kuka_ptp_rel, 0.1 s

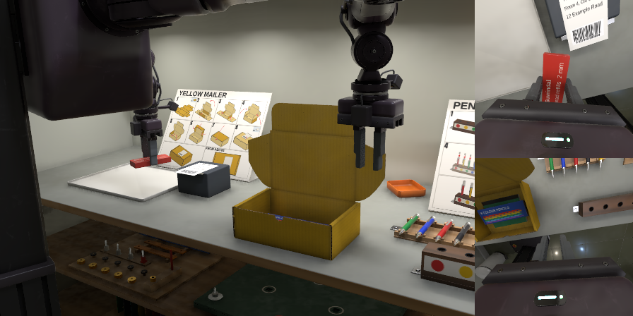R joints 94 47 -102 95 -81 2 123, 498 -237 1012, 0 0 -100, 26 -97 0, 24. L joints 79 87 -104 107 -67 -8 104, 352 441 919, 0 1 -100, -6 -100 -1, 43. Torso joints 828. Base. Camera -215 -847 1264, 54 80 -25, 82 -57 -5

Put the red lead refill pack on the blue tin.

R: PTP_REL {A1 0.01, A2 0.03, A3 0.01, A4 0.05, A5 0.00, A6 -0.01, A7 0.01}
L: PTP_REL {A1 -0.27, A2 -2.79, A3 0.40, A4 1.99, A5 -1.03, A6 -1.32, A7 0.93}
L: GRIP(33.1)
